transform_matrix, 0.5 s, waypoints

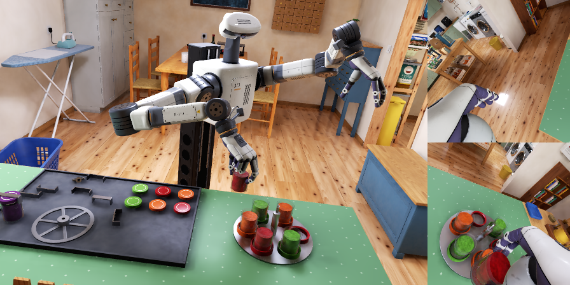R 444 -398 177, -1 0 -100, 100 6 -1, 48, tips 15 15 124, 24 77 126, 6 77 126, -10 43 56, -22 42 51. L 629 -20 414, 0 0 -100, -100 0 0, 96, tips 15 12 123, 21 -106 124, 4 -106 125, -13 -107 122, -28 -104 102. Base. Camera 920 -1146 684, -57 71 -42, 75 65 9
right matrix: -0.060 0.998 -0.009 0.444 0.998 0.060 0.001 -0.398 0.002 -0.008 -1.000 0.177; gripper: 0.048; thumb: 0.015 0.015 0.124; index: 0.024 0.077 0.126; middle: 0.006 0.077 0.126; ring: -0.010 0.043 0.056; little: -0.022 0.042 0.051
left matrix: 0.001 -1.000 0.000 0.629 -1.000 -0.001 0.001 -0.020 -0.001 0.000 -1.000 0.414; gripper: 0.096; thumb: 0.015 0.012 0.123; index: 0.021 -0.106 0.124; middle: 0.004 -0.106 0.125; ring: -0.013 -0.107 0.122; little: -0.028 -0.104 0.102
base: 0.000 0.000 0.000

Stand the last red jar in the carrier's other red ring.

right matrix: -0.234 0.972 -0.005 0.602 0.972 0.234 0.004 -0.336 0.005 -0.004 -1.000 0.201; gripper: 0.034; thumb: 0.016 0.037 0.120; index: 0.023 0.066 0.124; middle: 0.006 0.066 0.123; little: -0.021 0.042 0.051
left matrix: 0.001 -1.000 0.000 0.629 -1.000 -0.001 0.000 -0.019 0.000 0.000 -1.000 0.415
